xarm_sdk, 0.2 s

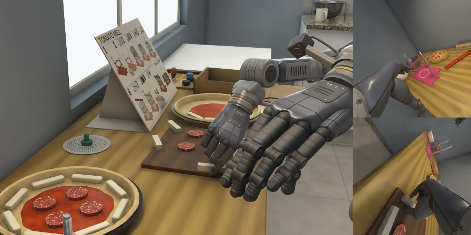R 510 79 887, 42 5 -91, -11 99 0, 14, tips 14 27 124, 15 67 125, 7 44 74, -10 41 66, -22 39 60. L 354 485 1085, 28 29 -91, -44 -81 -39, 96, tips 15 12 123, 21 -106 124, 4 -106 125, -13 -107 122, -28 -104 102. Base. Camera 304 924 1322, 31 -88 -35, -94 -34 2
right.set_servo_cartesian([510.3, 79.0, 886.5, 179.9, 25.1, -173.9])
right.set_gripper_position(125)
right.move_thumb(14.4, 26.6, 124.3)
right.move_index(15.0, 67.5, 125.4)
right.move_middle(6.6, 43.9, 74.3)
right.move_ring(-10.0, 40.6, 66.1)
right.move_little(-21.5, 39.2, 59.7)
left.set_servo_cartesian([354.3, 485.3, 1085.2, -156.8, -6.0, -31.0])
left.set_gripper_position(850)
left.move_thumb(15.0, 12.0, 123.1)
left.move_index(21.1, -105.7, 124.2)
left.move_middle(4.0, -106.2, 125.3)
left.move_ring(-12.5, -106.9, 121.5)
left.move_little(-28.1, -104.4, 102.2)
base.move(0.0, 0.0, 0.0)

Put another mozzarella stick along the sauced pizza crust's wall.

right.set_servo_cartesian([510.4, 78.9, 885.7, 179.9, 25.1, -174.0])
right.set_gripper_position(46)
right.move_thumb(14.3, 35.6, 124.3)
right.move_index(15.0, 62.5, 125.4)
right.move_middle(6.6, 43.9, 73.9)
right.move_ring(-10.1, 40.6, 65.6)
right.move_little(-21.3, 39.2, 59.7)
left.set_servo_cartesian([354.7, 485.4, 1085.0, -156.8, -6.0, -31.0])
base.move(-0.1, -0.1, 0.0)
